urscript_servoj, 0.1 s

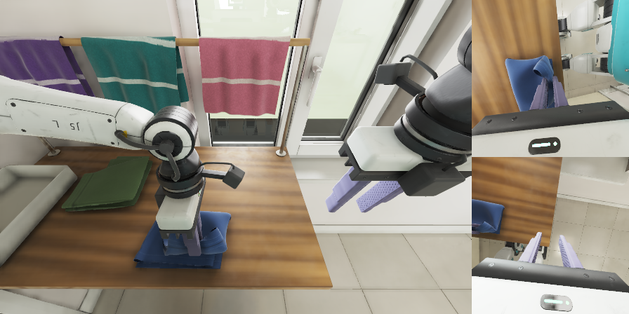R joints 121 57 -92 134 -71 93 -102, 334 -201 193, 17 0 -98, 0 -100 0, 46. L joints 108 29 -106 120 -69 77 -6, 310 85 75, -17 0 -99, -99 0 17, 14. Torso joints 271. Base. Head 0 42. Camera 154 0 467, 74 0 -67, 0 -100 0
servoj([2.1151, 0.9867, -1.6142, 2.3376, -1.2407, 1.6216, -1.7862]) # right
rq_move(163) # right
servoj([1.8935, 0.5077, -1.8579, 2.0860, -1.2076, 1.3427, -0.1010]) # left
rq_move(226) # left
set_torso([0.271])
set_base([0.000, 0.000, 0.0000])
set_head([0.0002, 0.7337])

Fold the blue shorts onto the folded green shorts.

servoj([1.8655, 0.5037, -1.8773, 2.1048, -1.2336, 1.3183, -0.0817]) # left
rq_move(240) # left
set_base([0.000, 0.000, 0.0001])
set_head([-0.0022, 0.7327])
